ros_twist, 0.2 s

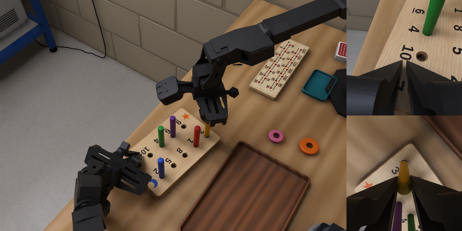R 349 -96 95, 0 0 -100, -71 70 0, 13. L 446 53 30, 8 -75 -66, -100 -7 -4, 4. Camera 132 341 771, 34 -48 -81, -82 -58 -1

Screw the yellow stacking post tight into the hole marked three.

right_twist: {linear: {x: 0.005, y: -0.005, z: -0.002}, angular: {x: -0.01, y: 0.00, z: -2.15}}
right_gripper: {position: 0.003}
left_twist: {linear: {x: 0.000, y: 0.000, z: 0.000}, angular: {x: 0.00, y: 0.00, z: 0.00}}
left_gripper: {position: 0.004}
